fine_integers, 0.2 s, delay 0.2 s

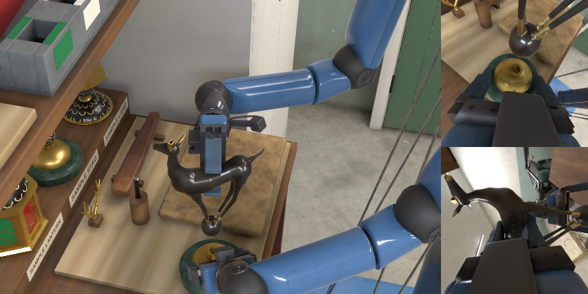R 523 23 268, 27 96 0, 1 -1 -100, 48. L 525 54 66, 0 -77 -64, -100 0 0, 94. Base. Camera 741 825 1118, -20 -70 -68, -96 27 1
52342,2306,26785,-15649,2057,-2220,4801,52490,5395,6613,17005,-16946,8014,9357,0,0,0

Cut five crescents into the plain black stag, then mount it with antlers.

52461,4035,25312,-15646,2114,-2276,3805,52394,5740,5401,16815,-16759,8211,9357,-11,5,2
